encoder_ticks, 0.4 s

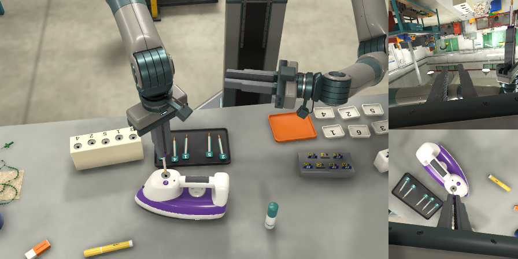R joints 101 23 -114 47 -69 83 -18, 800 -291 1082, -1 0 -100, 63 -78 -1, 5. L joints 47 14 -41 85 116 -60 -63, 616 -128 1143, -15 -99 -1, 99 -15 0, 24. Torso joints 798. Camera 1455 -178 1916, -65 -4 -76, -3 100 -2
3195,2311,750,2586,1262,2992,1838,5,2583,2209,1582,3014,3371,1362,1326,24,798

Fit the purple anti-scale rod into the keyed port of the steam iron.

3186,2311,747,2592,1255,2980,1845,0,2583,2209,1582,3014,3372,1362,1326,24,798
